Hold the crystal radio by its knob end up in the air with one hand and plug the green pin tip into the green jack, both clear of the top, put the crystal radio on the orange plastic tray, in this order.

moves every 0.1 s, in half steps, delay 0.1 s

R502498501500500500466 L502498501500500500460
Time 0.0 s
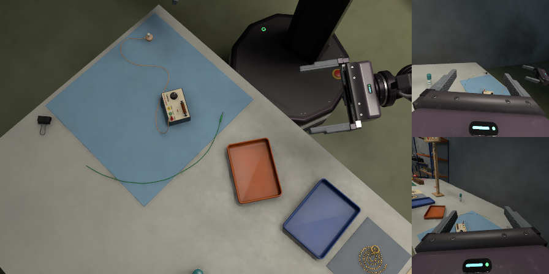C573 R467698398487507401405472510110e477639519 L546683328401507487486483597110e669704383

R503506497503498499500 L501504503503500497460
R506518490505496498500 L499514502507500492460
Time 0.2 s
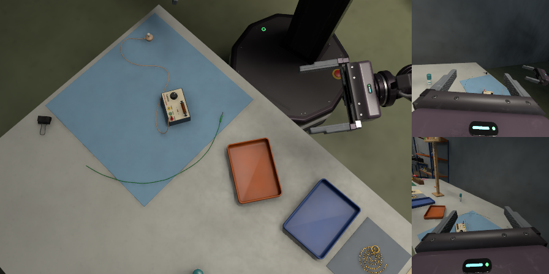C573 R467699398488508401404472510110e477639519 L546683328401508487486482597106e669704382

R509536478510494495500 L494524500512498485460
R511556466517490494500 L489536500517496479460
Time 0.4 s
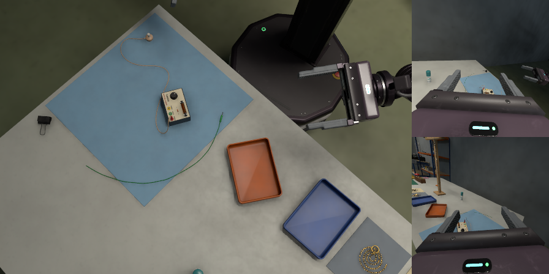C573 R468702395490512401404473507083e476642518 L545686328402514487484478596077e668703380

R514570458523488492500 L487544501520496476460
R515576454525488490500 L487546501523496474460
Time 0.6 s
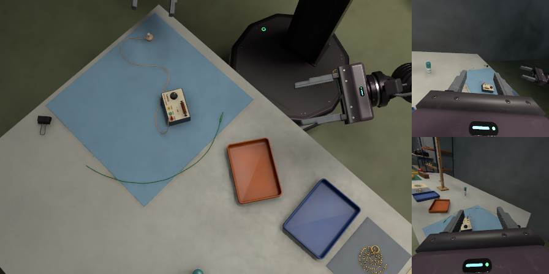C573 R469710390495520402403476500076e474647515 L543691328404524487480473594048e667702376

R517578455525488490500 L489546502523494473472
R517578457525488490500 L490546503523492473500
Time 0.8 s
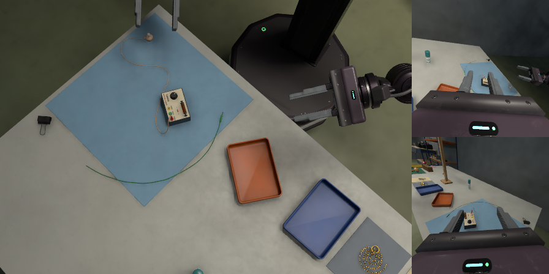C573 R471720385501529404402480493076e472653512 L542696328407536488475466591021e666700372

R517576457524488492500 L490546505522490472500
R517576457526488493500 L490546503522490472500
